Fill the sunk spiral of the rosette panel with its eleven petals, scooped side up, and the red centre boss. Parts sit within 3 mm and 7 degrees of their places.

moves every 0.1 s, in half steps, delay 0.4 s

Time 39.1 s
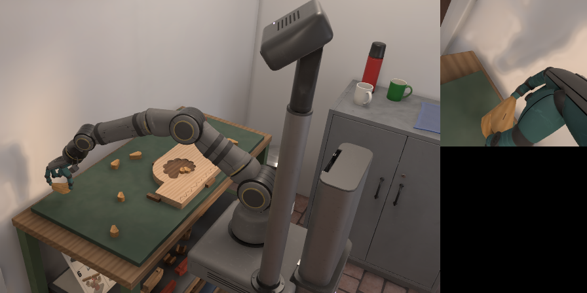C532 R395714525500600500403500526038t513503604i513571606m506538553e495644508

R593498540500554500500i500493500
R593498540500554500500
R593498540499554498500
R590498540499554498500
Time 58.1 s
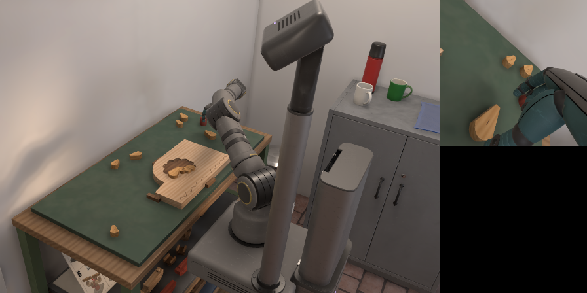C532 R512715636500600500427500569048t513498604i512580605m505537563e519656544

R500538500
R500540500
R499540498t500503500i500498500
R500534500t500505500i500495500
R500526500t500505500
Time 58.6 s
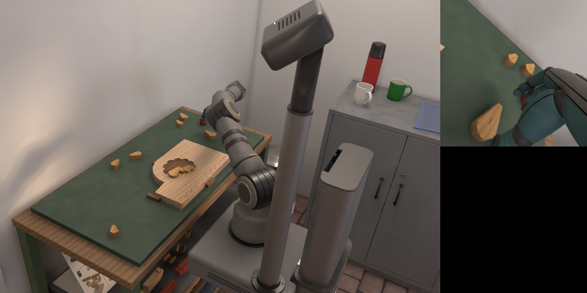C532 R512719636500600500427500569048t513498604i512580605m505537563e519658545

R500516500t500504500i500496500
Rt500504500i500496500
Rt500504500i500496500
Rt500504500i500496500
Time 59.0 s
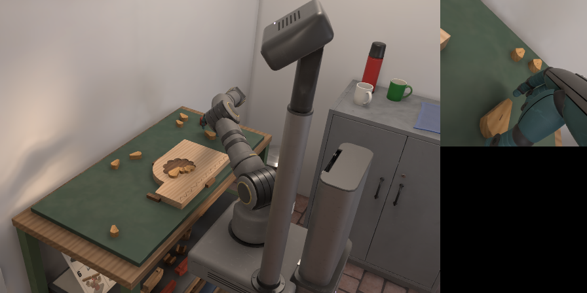C532 R512725636500600500427500569042t513502605i512576605m505537563e519660545

R500500500i500495500
Rt500502500i500497500
Rt500506500i501493500m501500498
Rt500511500i501489500m501500497
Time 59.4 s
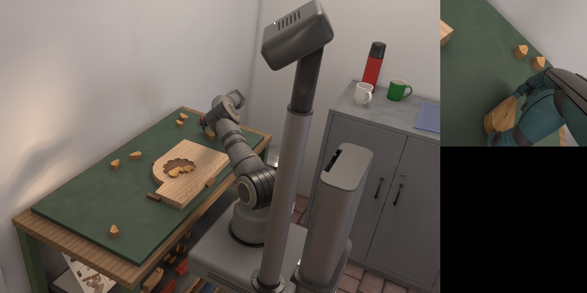C532 R512726636500600500427500569036t513506605i512572605m505537562e519660546

Rt501510500
Rt501512499i501489499m500500497
Rt501511499
R500492500t501509499i501490499m500500497
R499480498i500491500
R500464500t500508500i500492500m500500497
R499452498
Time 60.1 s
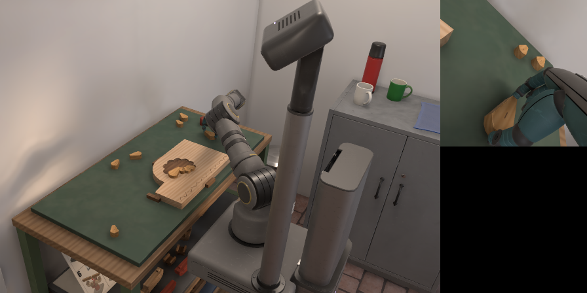C532 R512726636500600500427500569034t513507605i513571605m505537558e519660546

R497444495500504500500i501492500m500500498
R493442488500510500500t500507500m500501498e484470477
R488448475500520500500i501493500e466462462
R479458461500530500500
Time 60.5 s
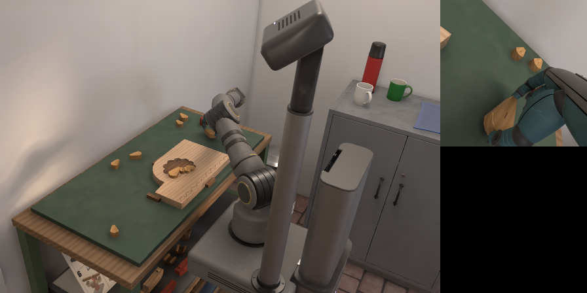C532 R512721636500600500427500569035t513507604i512571605m506537555e519658545

R474474448500540500500
R471486438500546500500
R469494432500550500500
R467498429498552501500
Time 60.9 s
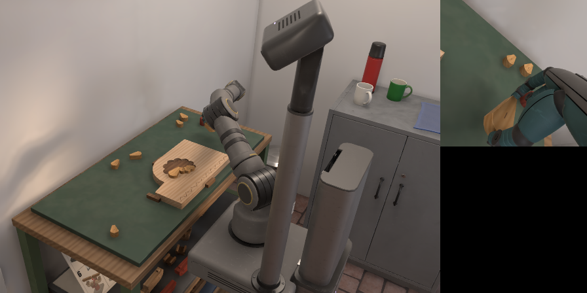C532 R510714633500600500433500574035t513507605i513571606m506538553e515653540

R467500429498552501500m500499501
R467500429500554500500e443488406
R466500430500554500500e440502405
R466500430499554498500
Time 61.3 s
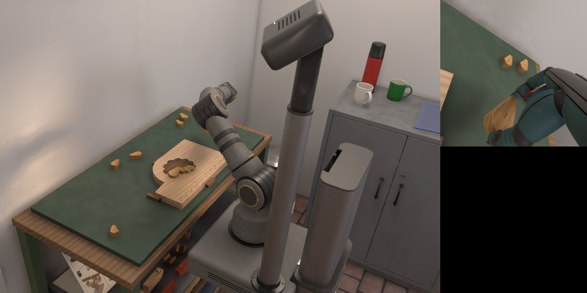C532 R505713622500600500457500590035t513507605i513571606m506538553e506645527

R466500430499554498500
R466498430500552500500
R466498430500554500500
R466496430500554500500
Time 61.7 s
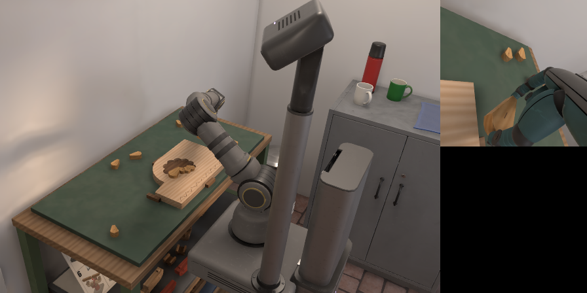C532 R501713612500600500481500598035t513507605i513571606m506537554e497644513

R467498431500554500500e451574413
R467498431500554500500
R467498431500554500500
R467498431500554500500
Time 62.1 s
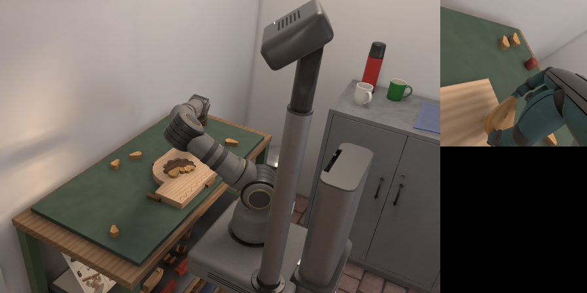C532 R495713601500600500509500600035t513507605i513571606m506537554e489650499

R467500431500554500500
R467500431500554500500
R467500431500554500500
R467502431500554500500
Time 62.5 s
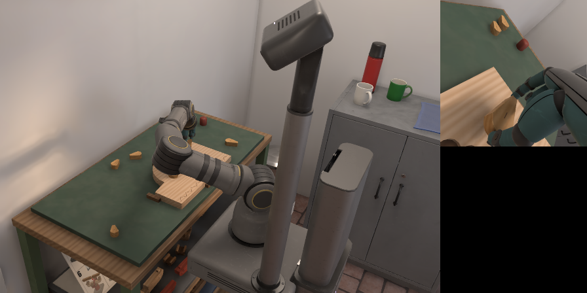C532 R490712589500600500540500592035t513507605i513571606m506537554e483662487

R467506431500554500500e495548473
R467510431499554498500
R470512437499550498500
R474512443499546498500
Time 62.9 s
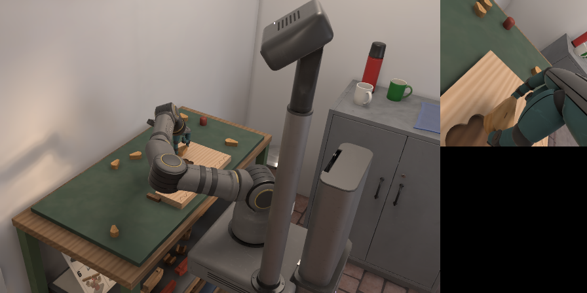C532 R484713578500600500564500577035t513507605i513571606m506537554e482670480

R481510456500536500500
R486508469500526500500
R492504482
hold
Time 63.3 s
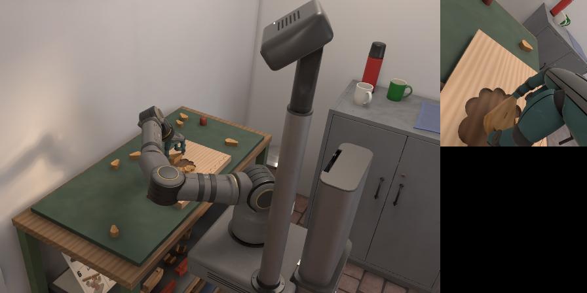C532 R480714569500600500580500559035t513507605i513571606m506537554e481676476

R499500498498502501500
hold
hold
R501504502
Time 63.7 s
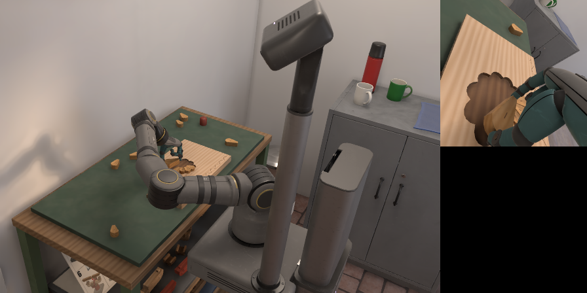C532 R478715565500600500587500550035t513507605i513571606m506537554e481677476

R501510502
R501514502
R501516502
R501516502
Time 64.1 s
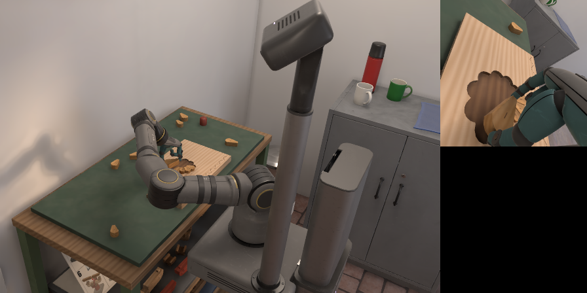C532 R478715565500600500587500550035t513507605i513571606m506537554e481676476

R503518501
R503518501
R503518501
R500516500
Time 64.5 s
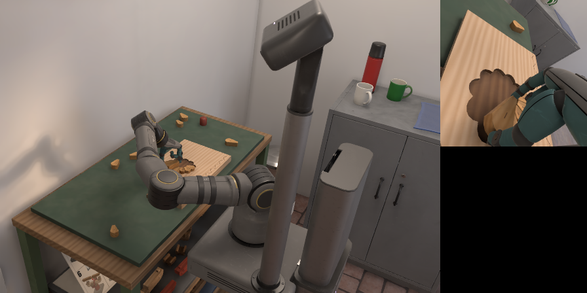C532 R478718565500600500587500550035t513507605i513571606m506537554e481677476

R496514498
R495510496
R495508496
hold
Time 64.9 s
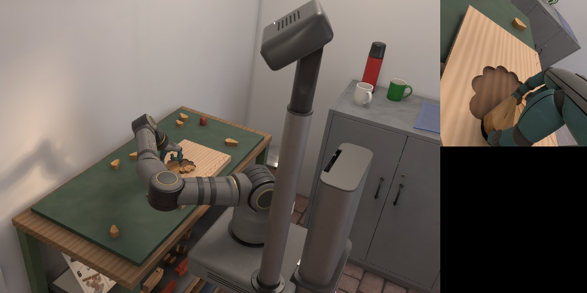C532 R478721565500600500587500550035t513507605i513571606m506537554e481678475

hold
hold
Rt501505500i500495500
Rt500502500i500498500
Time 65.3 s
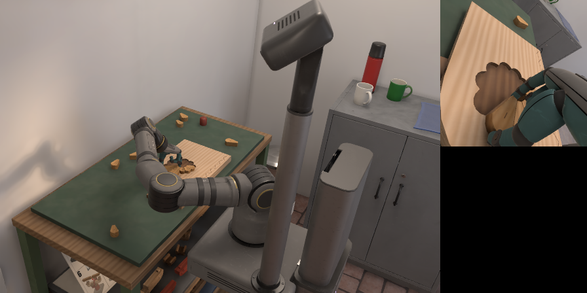C532 R478722564500600500587500550035t513507605i513571606m506537554e482679475

Rt500499500i500501500
Rt500499500i500501500
Rt500498500i500502500
R501496502t500497500i500502500
R501486502t500495500i500504500m500500501
R500474500t500496500i500504500m500499504
R496464493500496500500m500500505e501492495
R492460482500490500500t500503500i500498500m500500507
R482462462500480500500t500505500i500496500
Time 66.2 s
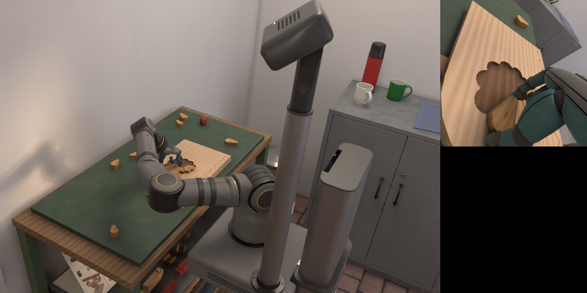C532 R478722564500600500587500550039t513504605i513574606m506537554e482679475

R473466442500470500500
R462474420500460500500t500504500i500496500
R456482405499452498500t500504500i500496500e544496405
R453490396499448498500
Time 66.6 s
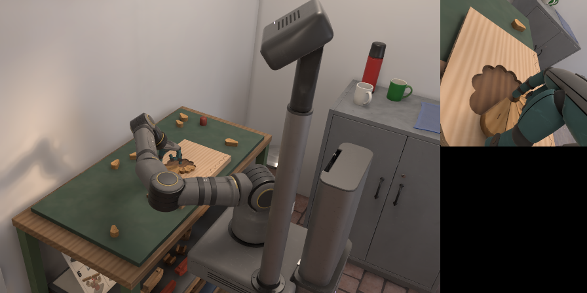C532 R476716562500600500584500554040t513503605i513575606m506537562e482677472

R452496394500446500500
R451498392498444501500t500507500i500493500m500500498
R451500392498444501500t500499500i500499500m499500500
R450500390500444500500t500505500i500496500m500500499e573500423
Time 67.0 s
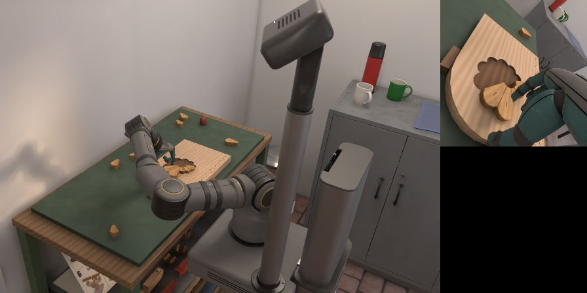C532 R470713549500600500570500572033t513508605i513570606m506537562e488676458

R450500390500446500500t500498500i500503500m500500501e570502433
R450500390500446500500e570504441
R451500392497446499500e567500449
R451500392500444500500
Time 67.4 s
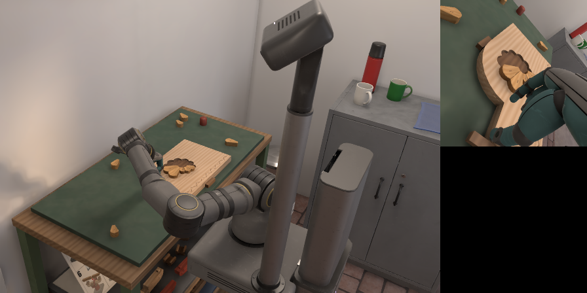C532 R462713532500600500546500589029t513510605i513567606m505537562e499675444

R449502393500444500500
R451504392500444500500
R449508393498446501500
R453510400498450501500e547500477
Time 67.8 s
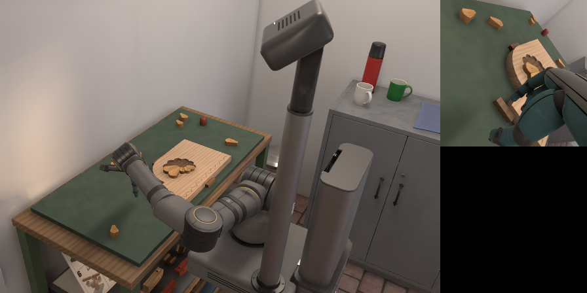C532 R456713517500600500522500598031t513509605i513569606m505537562e509676436

R459512410498454501500
R468508430500464500500
R478506450500474500500
R487504473
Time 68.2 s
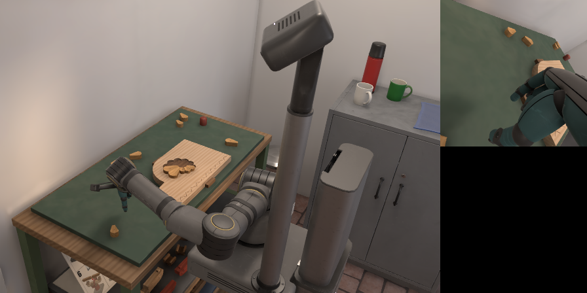C532 R448714500500600500492500600031t513509605i513569606m505537562e518675431

R493502488
hold
hold
hold
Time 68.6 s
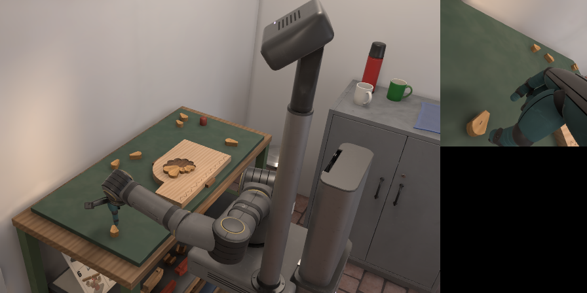C532 R443715489500600500474500596031t513509605i513569606m505537562e522675429

hold
hold
hold
R500498504
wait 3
R499512503
R499526503
R500536504
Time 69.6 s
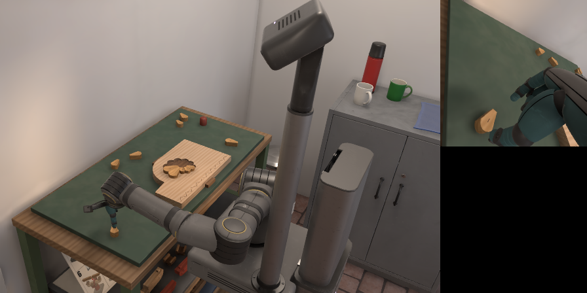C532 R442715488500600500472500596031t513509605i513569606m505537562e522675429

R500540504
R499542503
R499542503t500503500i500498500
R499536503t500505500i500496500
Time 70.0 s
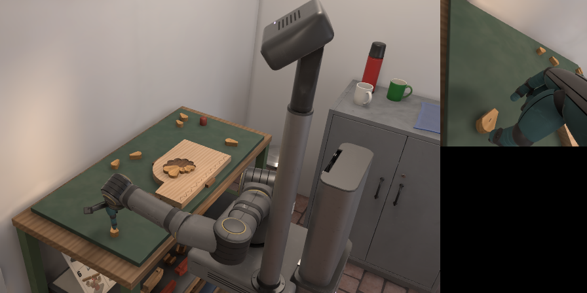C532 R442718488500600500472500596031t513509605i513569606m505537562e522676429

R499526503t500505500i500495500
R499516503t500505500i500495500
Rt500504500i500494500
Rt500504500i500494500
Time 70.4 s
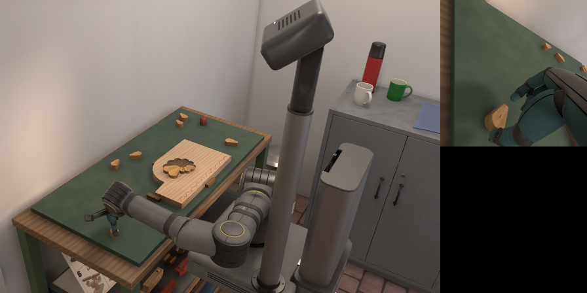C532 R442724488500600500472500596028t513511605i513568606m505537562e522678429

Rt500504500i500493500
Rt500501499i500497499
Rt500505499i501493498m500500499
Rt501510498i502490497m500500497
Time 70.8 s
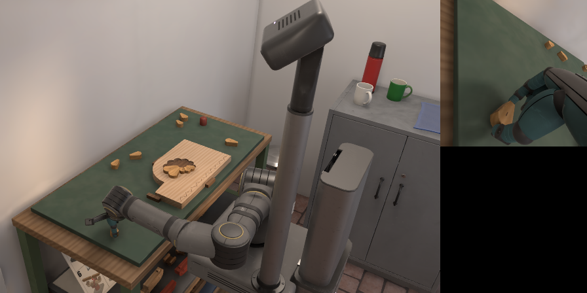C532 R442726489500600500472500596020t513516605i512561606m505537562e522679429

Rt501512498i502489498
Ri501490498m500500497
Rm500500497
R501498502t501510498
R501492502t501509498i501492498m500500497e500504500
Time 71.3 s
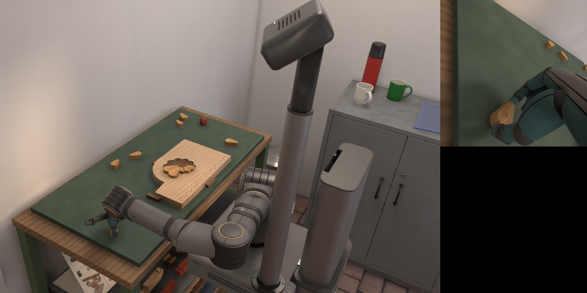C532 R442726489500600500472500596019t513516604i513559605m505537560e522679429

R501482502t501508499
R499466503i501493499m500500498
R500454504m500500498
R503444510500496500500t500507499m500500498
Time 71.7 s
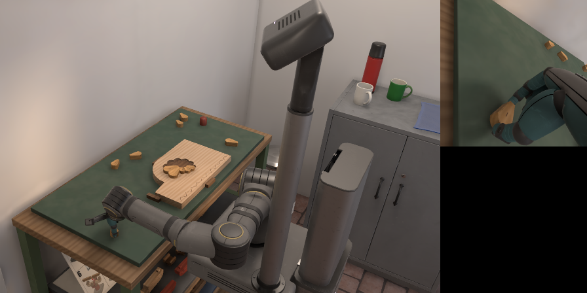C532 R442726489500600500472500596019t513516604i513559605m505537556e522679429

R511442519500492500500m500501498
R522448538500482500500e513462502
R533460557499472498500e517456502
R545474576499462498500e519444505
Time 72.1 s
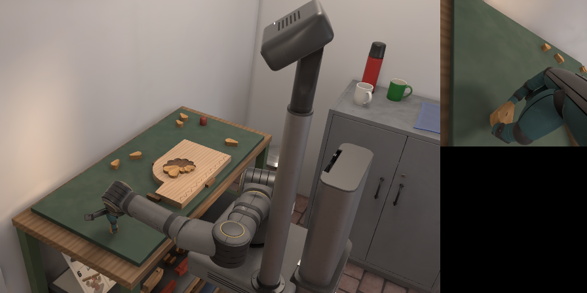C532 R442720489500600500472500596019t513517604i513560606m505537554e522677429

R552486588500456500500i500493498m500500501e517428513
R558494596500452500500e512410525
R561498601500450500500e507392540
R562500603502450499500e499378558
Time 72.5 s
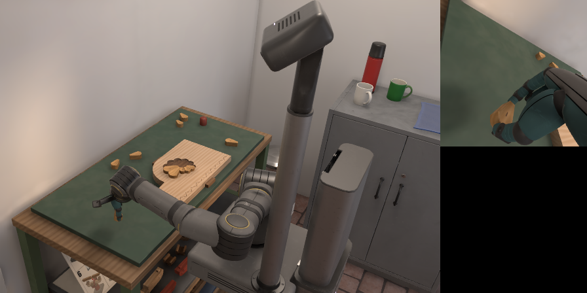C532 R447713497500600500457501590020t513517604i513560606m505538553e524670429

R562502603502450499500e496368581
R562502603502450499500e495364603
R564502601502450499500e496370623
R565502603502450499500e499382637
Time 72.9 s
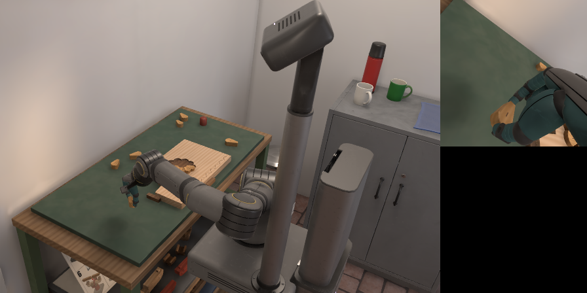C532 R456712512500600499435501576020t513517604i512560605m505538554e526654435

R564502601503448501500e503400647
R562502603503448501500e506416652
R561502601502448499500e516432658
R561502601502448499500e533444666
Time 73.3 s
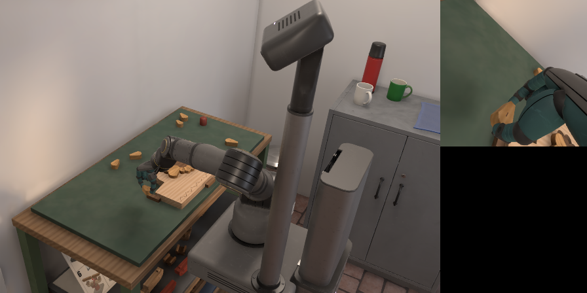C532 R465712525500600499419501559020t513517604i512560605m505538554e525634452

R560500599502448499500e572454678
R555496590503454501500e628472687
R547494579502460503500e648494673
R541494573502466503500
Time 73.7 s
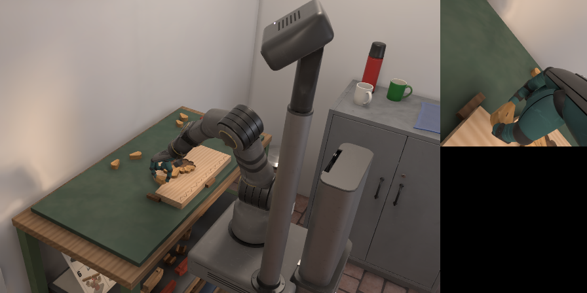C532 R474713540501600499406501535020t513517604i512560605m505538554e526622476

R540502576501464502500
R547512584502458499500
R553516587501456497500
R554520584501458497500
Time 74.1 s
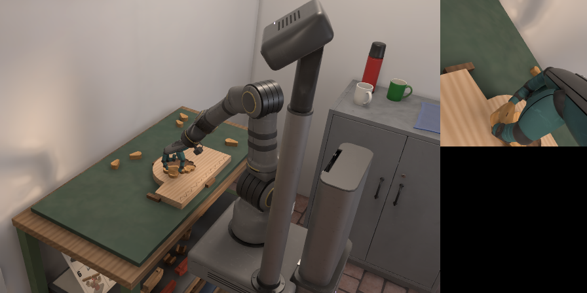C532 R483712554500600500401500510020t513517604i512560605m505538554e546619503

R545518569501466497500
R532514551501474497500
R521508532
hold
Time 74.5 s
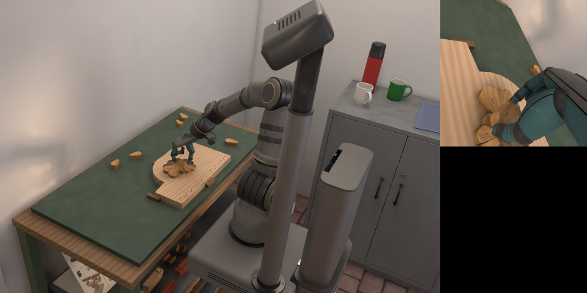C532 R489714566500600500400500490020t513517604i512560605m505538554e556625519

R504500507500496500500
hold
hold
hold
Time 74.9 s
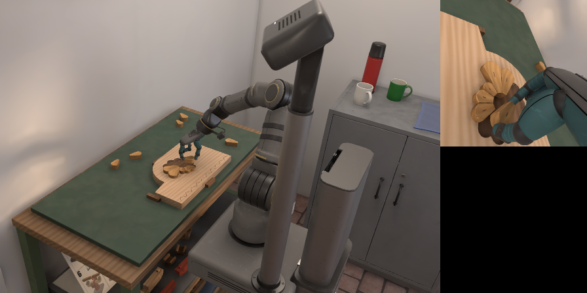C532 R494716572501600501402501479020t513517604i512560605m505538554e559630526

hold
hold
R499500498
Re494496497
R498500497
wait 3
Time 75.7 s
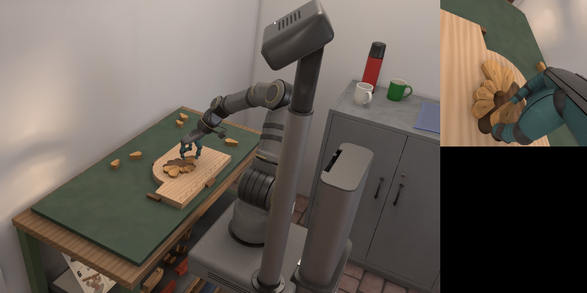C532 R494715572500600501402500479020t513517604i512560605m505538554e559630526

R501502502500496500500
R501506502500492500500
R501508502
R501508502
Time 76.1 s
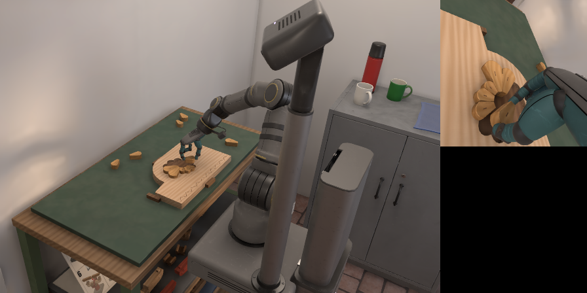C532 R494715572500600501402500478020t513517604i512560605m505538554e558629526

R498510501
R498514501
R497516499
R499518498t499507499
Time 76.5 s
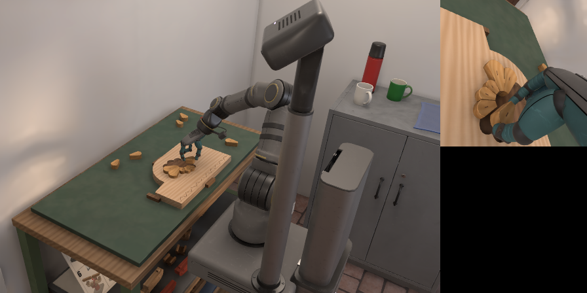C532 R494716572500600501403500475020t513517604i512560605m505538554e559630527

R499518498
R500518500
R503516501
R504514500
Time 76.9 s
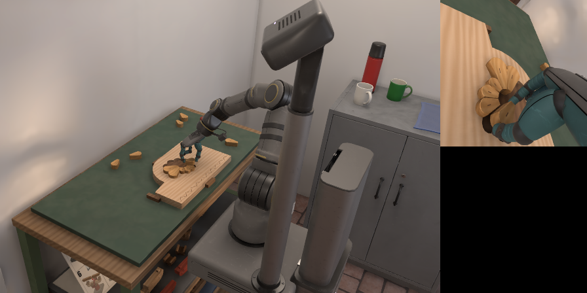C532 R494719572500600501403500475020t513517604i512560605m505538554e559631528

R506510499
R506508499
R504504500
hold
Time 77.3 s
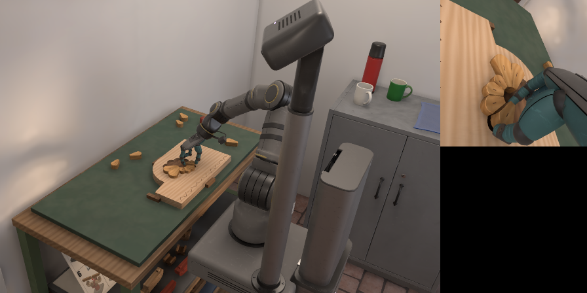C532 R494721572500600501403500475020t512516604i512560605m505538554e560633530

hold
hold
hold
Rt501503500i501497500
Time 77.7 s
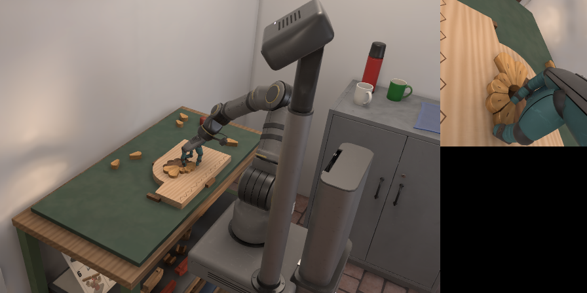C532 R495722572500600501403500475020t512517604i512560605m505538554e560633530

R499500503498500501500t500499500i500499500
Ri500501500
R500500500500500500500t500498500i500501500
Rt500498500i500502500
R500496500t500497500i500503500
R498486501t500496500i500505500m500499503
R499474503t501497500m500500505
R505464509500502500500m500500505
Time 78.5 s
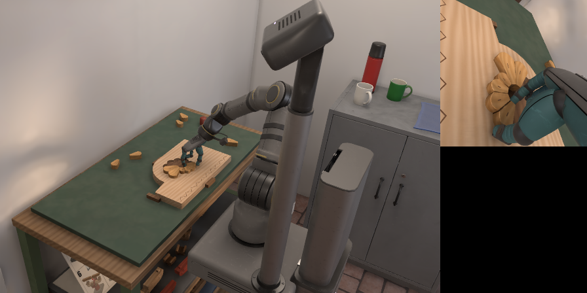C532 R495722572500600500403500475023t512515604i512562605m505538554e560633530

R513460518500506500500t501499500i500502500m500500505
R530462540500514500500t500493500i500507500m500499504e501490486
R544466560500520500500t500489500i500511500
R562474582500528500500e523512507
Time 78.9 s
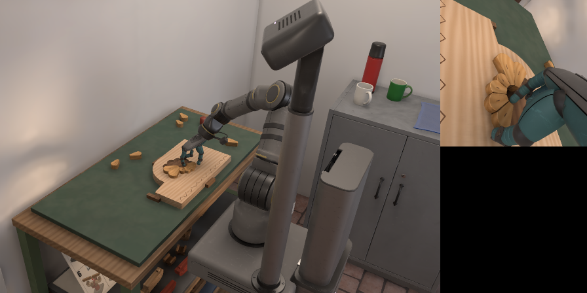C532 R495720572500600501403500475028t512512604i512566605m505537557e560632528

R573482596498532501500e533524517
R581490606500536500500e541536527
R583496609500538500500e539542531
R584500611500538500500e540548532
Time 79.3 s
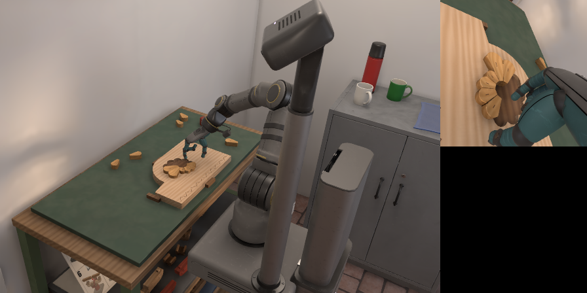C532 R500714578500600501402500482039t512504605i512575605m505536562e561631527

R584504611500538500500e535550535
R584506611500538500500e534558538
R583510609500538500500e529562538
R578512601500536500500e524562537
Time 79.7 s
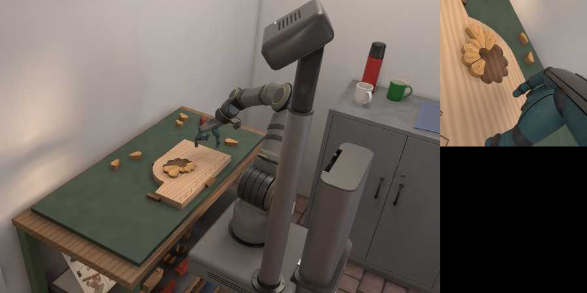C532 R512712594500600500400500501044t512500604i512578605m505536562e567637531

R569512590502532499500e514556536
R553510571502526499500e506544526
R537508550502518499500e504534519
R522504529
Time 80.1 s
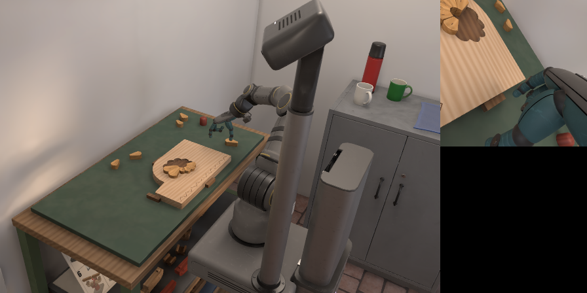C532 R525713611499600500402499520044t512500604i512578605m505536562e572646537

hold
hold
hold
hold
